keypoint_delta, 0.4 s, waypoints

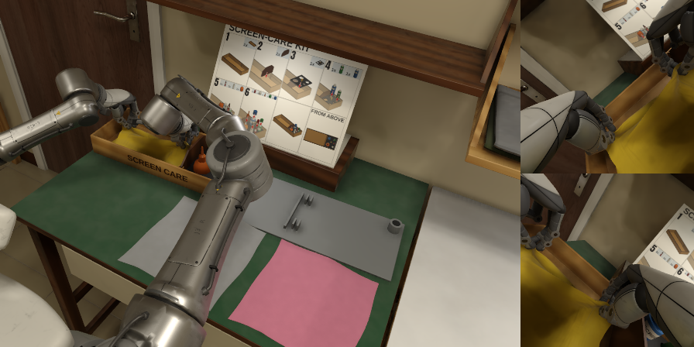R -157 747 975, 7 99 16, 29 -17 94, 0, tips 18 46 133, 26 62 135, 7 62 135, -11 47 60. L -332 747 1053, 7 98 16, -53 17 -83, 0, tips 18 -48 132, 26 -61 135, 6 -58 134, -11 -47 60. Base. Camera 800, 6 65 76, 100 -9 0

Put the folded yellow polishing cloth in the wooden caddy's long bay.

R505514508498500501498500501t501513495i498493498m499495497r500499500 L504514510499501499499501499t500490496i499508497m500505498r500500500 B500500500
